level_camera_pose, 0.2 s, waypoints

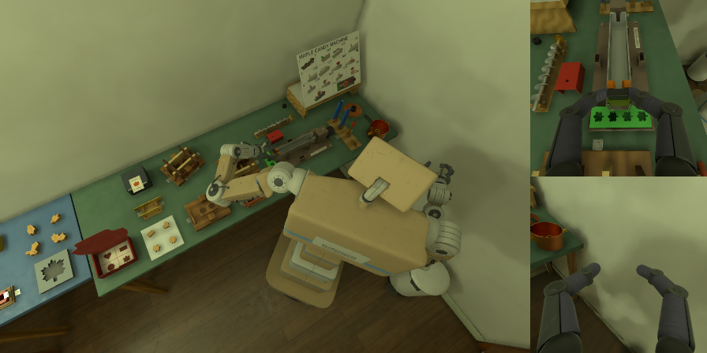R 816 1062 593, 45 37 81, 89 -28 -37, 51, tips 0 -34 146, 0 33 146. L 54 1181 739, 66 63 40, 51 1 -86, 23, tips 0 19 145, 0 -20 146. Base. Camera 1303, 1 89 45, 100 -1 0
R704766398545537581589472463051t500500500i500500500 L514795435566563540551501414023t500500500i500500500 B500500500

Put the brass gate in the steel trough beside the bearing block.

R704766398545537581589472464051t500499500 L514798435565564541552502415008t500470485i500546470
